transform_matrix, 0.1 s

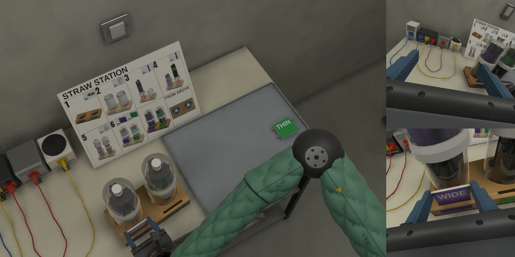R 795 157 86, 91 -2 -42, -2 -100 0, 69. L 656 419 244, 97 -19 -12, -18 -98 8, 110. Base. Camera 379 234 1407, 39 -27 -88, -59 -81 -2
right matrix: 0.424 -0.019 0.906 0.795 -0.006 -1.000 -0.018 0.157 0.906 0.002 -0.424 0.086; gripper: 0.069
left matrix: 0.137 -0.185 0.973 0.656 0.059 -0.979 -0.194 0.419 0.989 0.084 -0.123 0.244; gripper: 0.110
base: 0.000 0.000 0.000

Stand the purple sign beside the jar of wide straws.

right matrix: 0.423 -0.019 0.906 0.795 -0.006 -1.000 -0.018 0.157 0.906 0.002 -0.423 0.081; gripper: 0.056
left matrix: 0.136 -0.185 0.973 0.656 0.058 -0.979 -0.194 0.419 0.989 0.083 -0.122 0.244
